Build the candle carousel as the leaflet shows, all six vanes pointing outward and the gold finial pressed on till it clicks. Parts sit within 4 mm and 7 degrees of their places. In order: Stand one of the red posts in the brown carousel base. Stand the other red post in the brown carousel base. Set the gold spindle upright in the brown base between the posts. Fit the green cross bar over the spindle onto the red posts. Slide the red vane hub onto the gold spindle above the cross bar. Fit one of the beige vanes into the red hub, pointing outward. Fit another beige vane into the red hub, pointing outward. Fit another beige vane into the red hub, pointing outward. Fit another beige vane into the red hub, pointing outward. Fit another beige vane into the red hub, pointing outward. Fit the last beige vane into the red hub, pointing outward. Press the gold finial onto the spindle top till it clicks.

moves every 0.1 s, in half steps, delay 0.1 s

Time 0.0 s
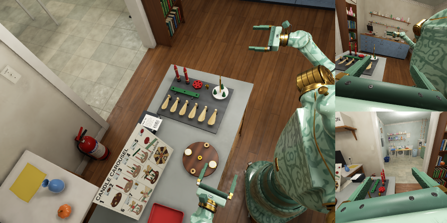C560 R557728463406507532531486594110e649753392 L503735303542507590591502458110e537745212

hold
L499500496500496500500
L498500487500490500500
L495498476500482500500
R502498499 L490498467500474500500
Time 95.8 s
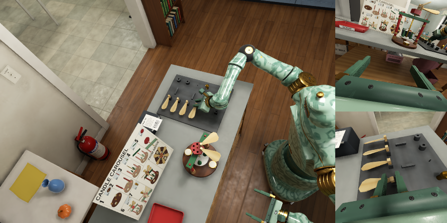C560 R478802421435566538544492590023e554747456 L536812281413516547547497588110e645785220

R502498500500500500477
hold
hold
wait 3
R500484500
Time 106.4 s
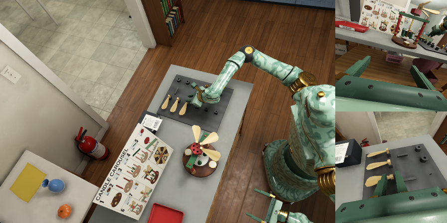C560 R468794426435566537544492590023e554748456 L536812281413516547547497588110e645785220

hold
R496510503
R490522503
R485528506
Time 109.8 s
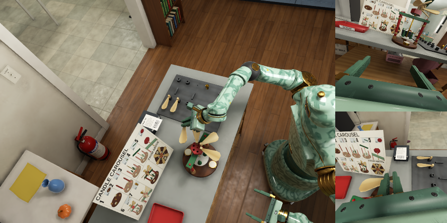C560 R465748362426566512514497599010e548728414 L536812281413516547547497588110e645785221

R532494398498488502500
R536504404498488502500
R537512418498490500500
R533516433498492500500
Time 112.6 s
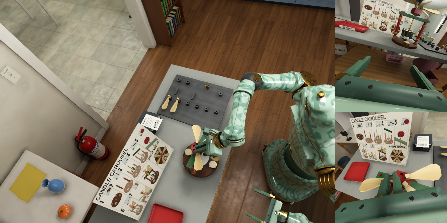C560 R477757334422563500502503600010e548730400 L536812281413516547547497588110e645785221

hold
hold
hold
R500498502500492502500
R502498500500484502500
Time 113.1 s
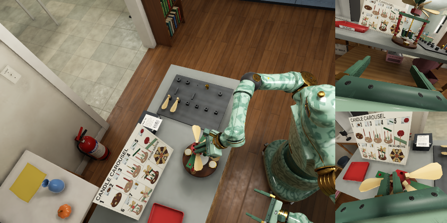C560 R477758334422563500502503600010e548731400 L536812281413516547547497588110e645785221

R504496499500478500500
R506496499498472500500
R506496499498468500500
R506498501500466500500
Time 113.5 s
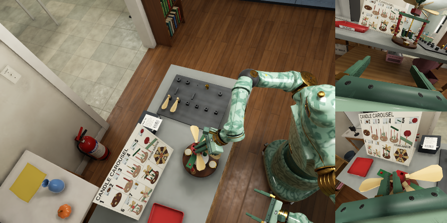C560 R477758334423562487486503599010e546732408 L536812281413516547547497588110e645785221

R506498501500464500500
R506498501498466500500
R506498501498466500500
R506498501500464500500
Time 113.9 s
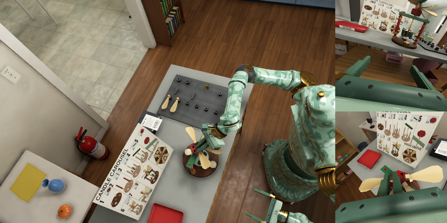C560 R479758334429562467461503592010e544737418 L536812281413516547547497588110e645785221

R504498501500466500500
R505498503500466500500
R507500503500466500500
R507500503500466500500
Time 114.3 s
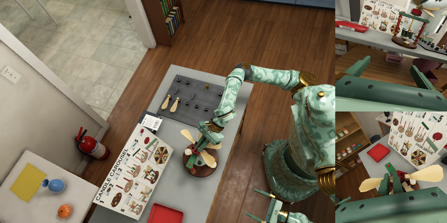C560 R480758334440562450438503578010e543742425 L536812281413516547547497588110e645785221

R507498503498466500500
R507500503498466500500
R505500503500468500500
R505500503500474500500
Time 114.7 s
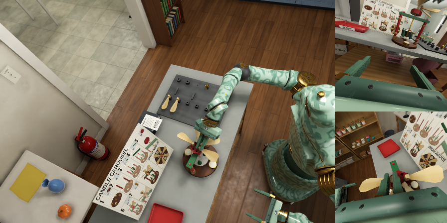C560 R481758334455562436420504559010e542748428 L536812281413516547547497588110e645785221

R505498503500480500500
R503498504500486500510
R502498500500492500507
hold
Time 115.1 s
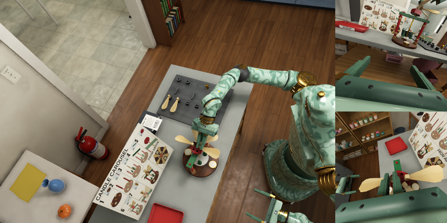C560 R482758335466562429411504546017e541750428 L536812281413516547547497588110e645785221

hold
hold
hold
R501486504
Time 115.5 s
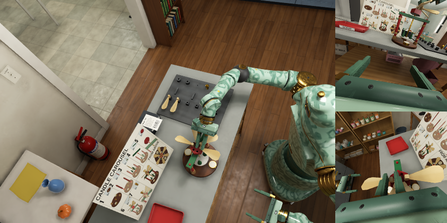C560 R482758335467562429411504545017e541750427 L536812281413516547547497588110e645785221

R499474510500504502500
R494468527500514502500
R489470550502524500500
R482472571502530502500
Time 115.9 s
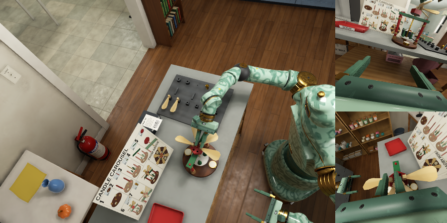C560 R481754338463562431413503549017e542747429 L536812281413516547547497588110e645785221

R478478586502536502500
R477488592504538501500
R475496595504538501503
R475508595504538499500
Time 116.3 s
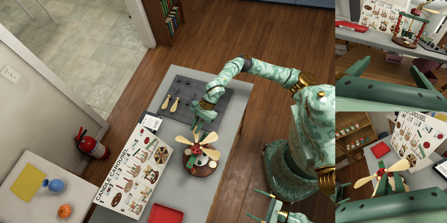C560 R476749356446563444428501570017e547743439 L536812281413516547547497588110e645785221

R477518592504538499500
R479526590504538501500
R478532588504538501500
R478540586502538500500
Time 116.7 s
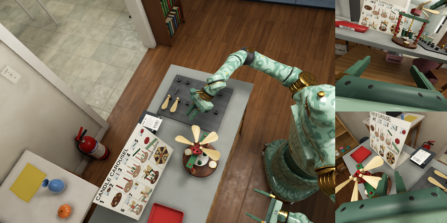C560 R471753377432564463452499587020e552742449 L536812281413516547547497588110e645785221

R480546586502538500500
R482548583504538499500
R483550579504538499503
R485552577504538497500
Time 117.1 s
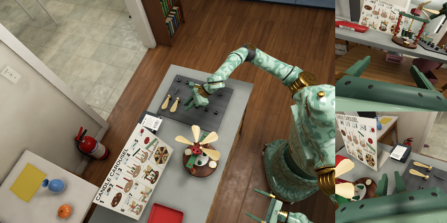C560 R466763396425564485479497598020e555745456 L536812281413516547547497588110e645785221

R485554579504538497500
R483554579504538499500
R483554577504538499500
R478554574504538497500
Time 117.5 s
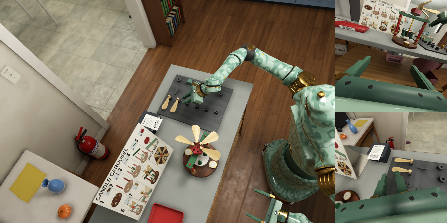C560 R463775413424565509507495600023e556748458 L536812281413516547547497588110e645785221

R476552568502536498500
R476552554502532498500
R476548540502528498500
R481538525502520500500e482506476
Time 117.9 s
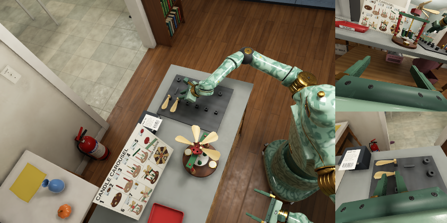C560 R457787428431566529534494594023e553753456 L536812281413516547547497588110e645785221

R488526512502512500500e487496480
R495512505e492494487
R498504502500502500500e497496494
Re499492496
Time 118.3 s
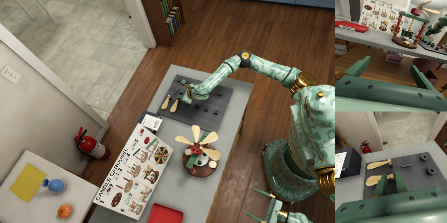C560 R454793432435566538544492590023e550753452 L536812281413516547547497588110e645785220

hold
hold
R494508501
R488520504
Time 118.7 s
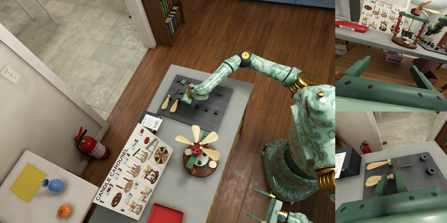C560 R454794432435566538544492590023e550752452 L536812281413516547547497588110e645785220

R487528506
R487528508
R489524508
R490516503
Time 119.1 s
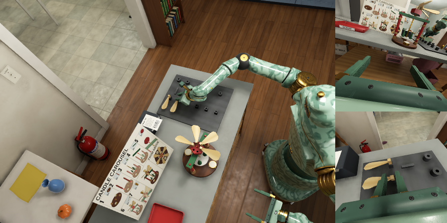C560 R451799433435566538544492590023e548756450 L536812281413516547547497588110e645785220

R496508501
R500502500
hold
R502498502500500500477
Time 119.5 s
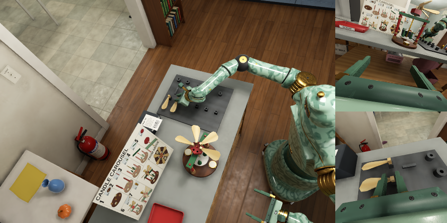C560 R450802434435566537544492590023e548757449 L536812281413516547547497588110e645785220

hold
hold
hold
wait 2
R500480500
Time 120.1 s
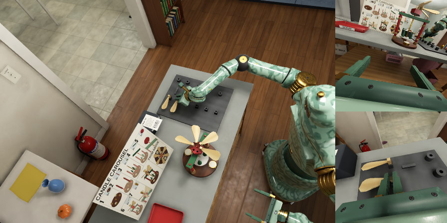C560 R450802434435566537544492590010e548757450 L536812281413516547547497588110e645785220

R502460498
R506440485500496500500
R508430471500494500500
R513428448500492500500
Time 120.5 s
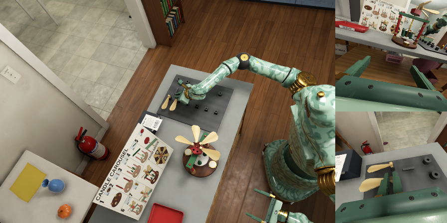C560 R450792432434566536542492590010e548754449 L536812281413516547547497588110e645785221

R518430429498490500500
R520436418498490500500
R522442414498490500500
R521444410498488500500
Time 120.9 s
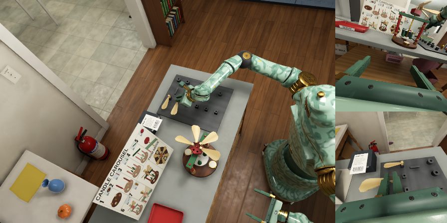C560 R454777416431566531535493593010e548745445 L536812281413516547547497588110e645785221

R521442410498488500500
R520442414498490500500
R520442414498490500500
R522440414498488500500
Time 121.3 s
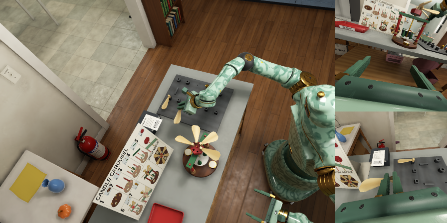C560 R458765396429566524528495596010e547738436 L536812281413516547547497588110e645785220

R522442414498488500500
R522442412498488500500
R522446412498490502500
R523450410498490502500
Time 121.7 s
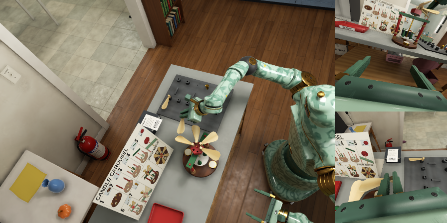C560 R463752377427566517519496598010e548731424 L536812281413516547547497588110e645785220

R525456405498488500500
R526470403498488500500
R528482401498488500500
R530498401498490500500
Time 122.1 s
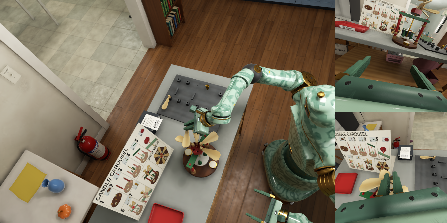C560 R468744355426566510511497599010e549726409 L536812281413516547547497588110e645785220

R531512405496490501500
R526524417498490502500
R521528436498492502500
R516524457498494500500
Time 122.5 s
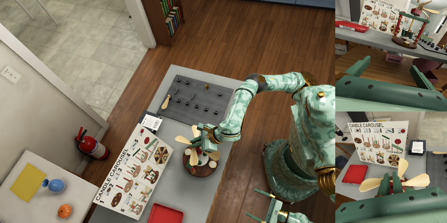C560 R474747336425566504504499600010e551728396 L536812281413516547547497588110e645785220

R511518476
R506512489500498500500
hold
hold
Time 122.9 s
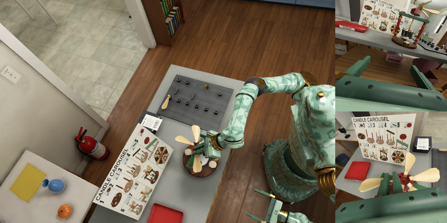C560 R476751331425566502501499600010e550730393 L536812281413516547547497588110e645785220

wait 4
R501500508496500501500
R503502518492500503500
R503502522492500503500
R505502518494500501500
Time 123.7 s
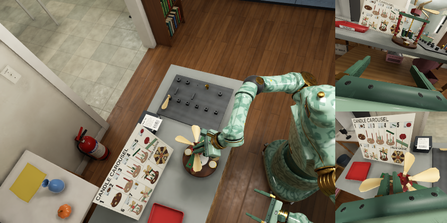C560 R476752332424565500501502600010e549730396 L536812281413516547547497588110e645785220

R503506508
R502508502
R500510500
R500512500
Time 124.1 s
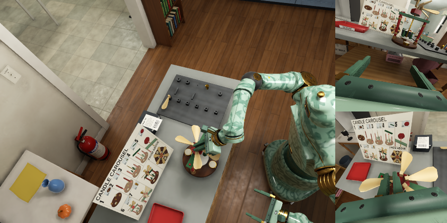C560 R476753335424564498501505600010e548730400 L536812281413516547547497588110e645785220

R502514500500500502500
R502514500
R500514500
R500514500
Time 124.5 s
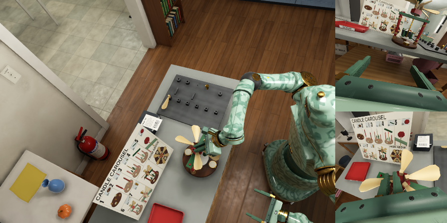C560 R476756334423564498501504600010e547731401 L536812281413516547547497588110e645785220

R500510500
hold
hold
hold
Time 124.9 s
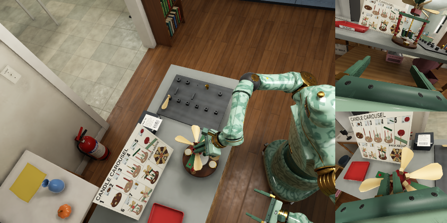C560 R476759334423564498501504600010e547732401 L536812281413516547547497588110e645785220

R504498499500492500500
R504496499500482500500
R504496499500474500500
R506496499498468500500
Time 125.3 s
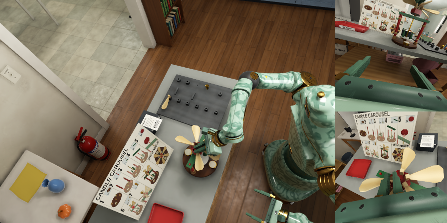C560 R476758334424564491492504600010e546733404 L536812281413516547547497588110e645785221

R508498499498464500500
R508498501500462500500
R506498499500462500500
R506498499498462500500
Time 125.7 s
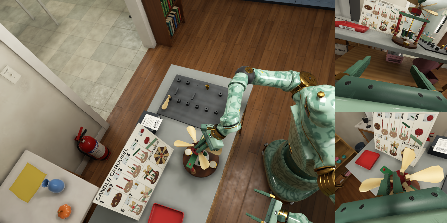C560 R478758334429564471465504594010e544737414 L536812281413516547547497588110e645785221

R506498501498462500500
R507498503500462500500
R508498503500462500500
R508498503498462500500
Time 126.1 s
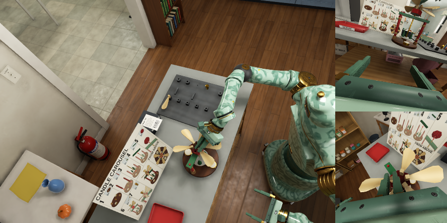C560 R479758334441564451440504580010e542742422 L536812281413516547547497588110e645785221

R507498503498462500500
R507500503500462500500
R505500503500466500500
R505500503498470502500
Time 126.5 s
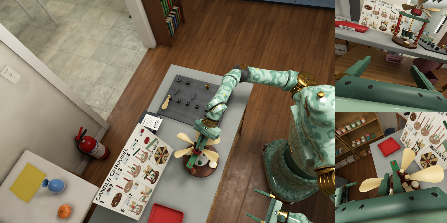C560 R481758334457564436419505559010e541748426 L536812281413516547547497588110e645785221

R505500503500476502500
R505498503500482500510
R504498499500490500507
hold
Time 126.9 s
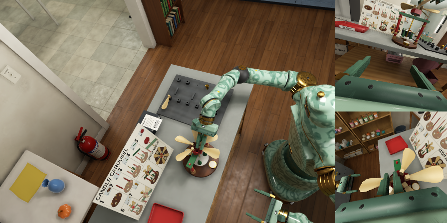C560 R481758335468563430411505545020e541750426 L536812281413516547547497588110e645785220

hold
hold
hold
R499486504500502500500
R497474510500506500500
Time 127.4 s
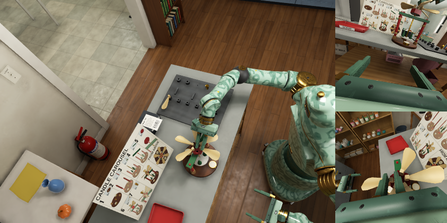C560 R481758335468564430411504545017e541750426 L536812281413516547547497588110e645785220

R492470531502514500500
R486474555502522502500
R477476576502530502500
R469482589502536502500
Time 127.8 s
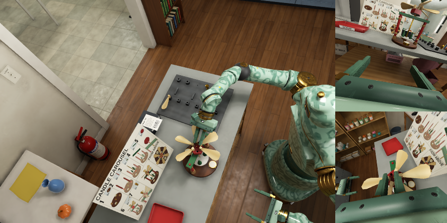C560 R479753341461564434416503554017e543746430 L536812281413516547547497588110e645785221

R465492594502536502500
R463508594504536501503
R461524591504538501500
R460538585502538502500
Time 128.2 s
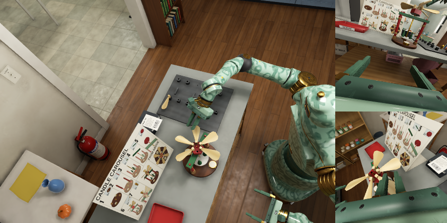C560 R472751362444564448433502574020e547744440 L536812281413516547547497588110e645785221

R459548581502538500500
R461552578504538499500
R463556578504538499500
R465556578504538501500
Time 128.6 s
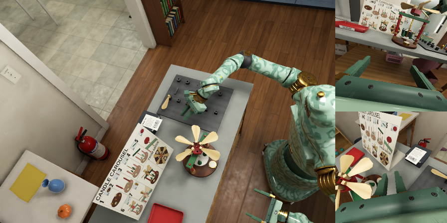C560 R463761380431565468458500591020e549747447 L536812281413516547547497588110e645785221

R465554580504538501500
R465552580504538499503
R467552582504538499500
R468548584504538499500
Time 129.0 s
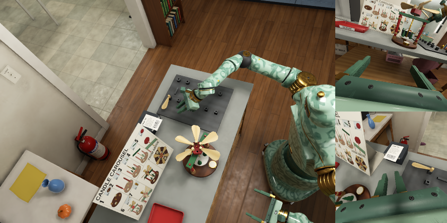C560 R455774398425565490485497599023e549751450 L536812281413516547547497588110e645785220

R468546587504540499500
R470544587504540497500
R473540589504538497500
R472538587504536499500
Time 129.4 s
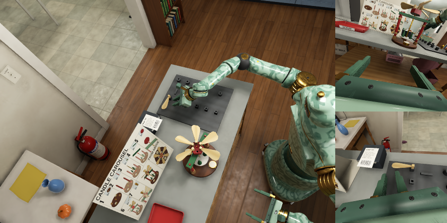C560 R447784417426566514515495599023e548755449 L536812281413516547547497588110e645785220

R475534580502532500500
R481526565502528498500
R487518546502522498500
R492512527502514500500
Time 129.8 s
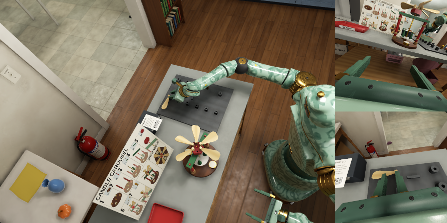C560 R442792435433566533538493592023e545758445 L536812281413516547547497588110e645785220

R496506515
hold
R500498500
hold
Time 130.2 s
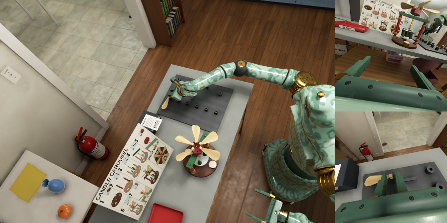C560 R441794439435566538544492589023e544759443 L536812281413516547547497588110e645785220

hold
R494510501
R488520504
R484526504
R483528507500500502500
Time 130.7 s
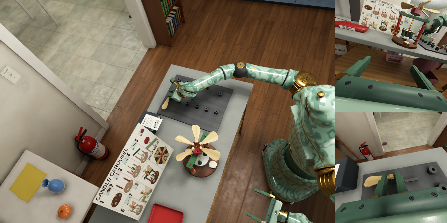C560 R439796440435566538544492590023e543761441 L536812281413516547547497588110e645785221

R487524506
R493516505
R496506501
hold
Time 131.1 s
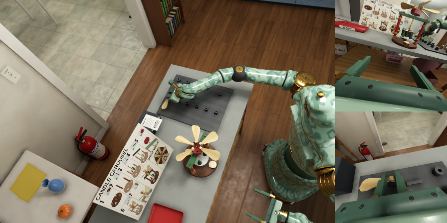C560 R436801441435566538544492589023e542765438 L536812281413516547547497588110e645785220

hold
R502498502500500500477
hold
hold
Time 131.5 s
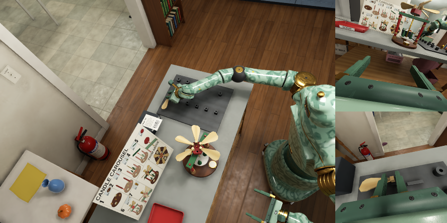C560 R436802441435566538544492590015e542765438 L536812281413516547547497588110e645785220

hold
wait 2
R500482500
R502462498
R506440487498496500500
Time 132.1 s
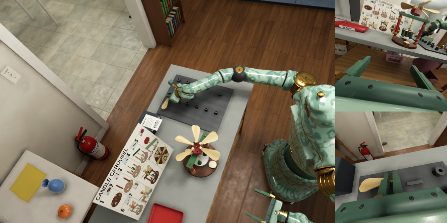C560 R436800441435566538544492590010e542764438 L536812281413516547547497588110e645785221

R512430474498494500500
R521426450498492500500
R528430431500490500500
R533436422500490500500
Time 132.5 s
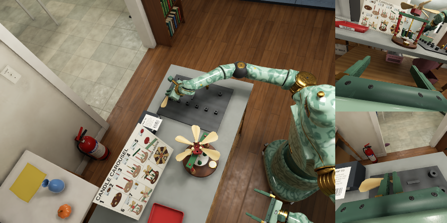C560 R438786434433566534540493591010e543756439 L536812281413516547547497588110e645785221

R535442418498490500500
R534446416498490500500
R536448414498490500500
R538448412498490500500
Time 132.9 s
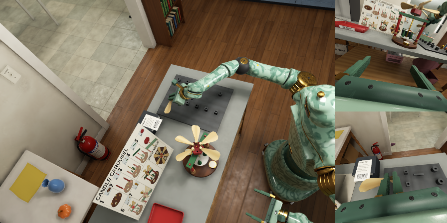C560 R445773417430565529533494594010e545748438 L536812281413516547547497588110e645785221

R536450412498490500500
R536452412498490500500
R536452412498490500500
R536452412498490500500
